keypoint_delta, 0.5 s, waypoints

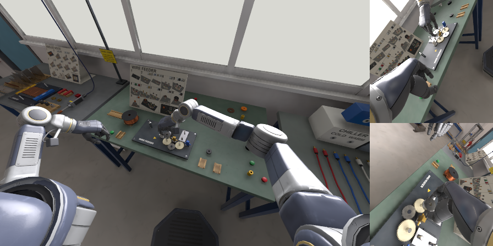R -97 557 401, 0 100 0, -97 0 24, 20, tips 15 23 124, 16 71 125, 6 45 63, -10 42 56, -22 42 51. L -399 508 331, 0 100 0, -84 0 -54, 11, tips 14 -28 124, 15 -66 125, 6 -43 74, -10 -40 66, -21 -40 59. Base. Head 6 49. Camera 640, 0 75 66, 100 0 0

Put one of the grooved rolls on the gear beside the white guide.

R493514495484500505514500497t501521495i503479494m500500500r500500501l500500500 L501500500495500498503500503t500500500i500500500m500500500r500500499l500500500 E500500
